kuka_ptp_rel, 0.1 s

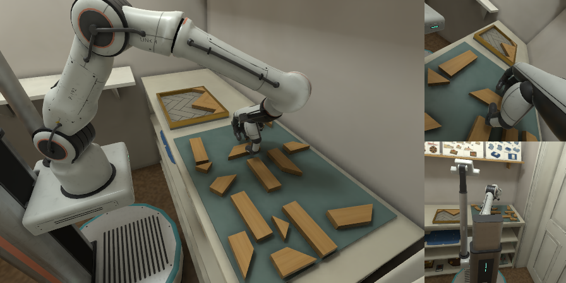R joints 26 31 83 3 101 -155, 592 -126 881, 0 1 -100, 2 100 1, 27, tips 23 33 154, 23 100 156, 9 62 105, -14 57 94, -30 56 85. Torso joints 404. Base. Camera 269 -590 1326, 31 73 -61, 92 -40 0

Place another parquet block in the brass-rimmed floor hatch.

PTP_REL {A1 -0.03, A2 -0.12, A3 0.18, A4 0.06, A5 -0.10, A6 0.03}
GRIP(26.7)
